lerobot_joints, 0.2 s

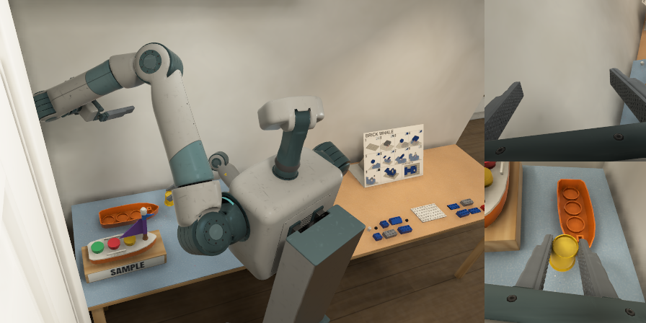R joints 14 0 -13 111 -144 86 -36, 593 6 158, 38 64 -67, 86 -50 0, 37. L joints 135 -13 136 99 101 110 -156, 668 160 640, 31 -91 -27, -90 -18 -41, 128. Torso joints 864. Camera -400 642 1317, 54 -56 -63, -65 -75 11
{"right_j1.pos": 14.0, "right_j2.pos": 0.4, "right_j3.pos": -13.1, "right_j4.pos": 110.5, "right_j5.pos": -144.2, "right_j6.pos": 86.0, "right_j7.pos": -35.9, "right_grip.pos": 29, "left_j1.pos": 135.1, "left_j2.pos": -13.0, "left_j3.pos": 136.5, "left_j4.pos": 98.5, "left_j5.pos": 101.0, "left_j6.pos": 109.9, "left_j7.pos": -156.4, "left_grip.pos": 100, "t1.pos": 863.9}

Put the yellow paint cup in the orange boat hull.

{"right_j1.pos": 23.5, "right_j2.pos": -3.0, "right_j3.pos": -15.9, "right_j4.pos": 95.5, "right_j5.pos": -141.0, "right_j6.pos": 83.8, "right_j7.pos": -42.2, "right_grip.pos": 20, "left_j1.pos": 135.1, "left_j2.pos": -13.0, "left_j3.pos": 136.5, "left_j4.pos": 98.6, "left_j5.pos": 100.9, "left_j6.pos": 110.0, "left_j7.pos": -156.4, "left_grip.pos": 100, "t1.pos": 864.2}
